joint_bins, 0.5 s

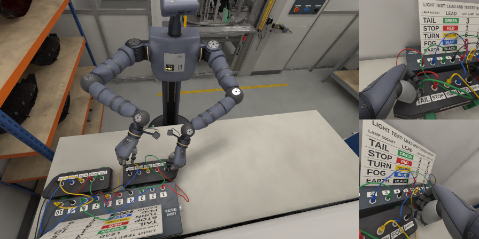R joints 87 38 -93 92 37 -86 102, 669 -235 190, 25 -6 -97, 73 -64 23, 6, tips 15 32 124, 15 62 125, 7 44 74, -10 41 67, -21 39 60. L joints 78 17 -100 78 35 -38 115, 658 -66 94, 11 -60 -79, -98 -18 -1, 0, tips 14 -37 123, 16 -58 125, 7 -45 63, -10 -43 56, -22 -42 51. Torso joints 745. Base. Camera 966 -74 908, -60 10 -79, 8 99 6

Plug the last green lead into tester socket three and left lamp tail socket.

128 128 128 129 128 127 128 16 128 128 128 128 128 128 128 128 128 128 128 128 128 128 128 130 130 130 132 129 126 128 0 126 140 135 125 116 137 128 128 128 128 128 128 128 128 128 128 128 128 128
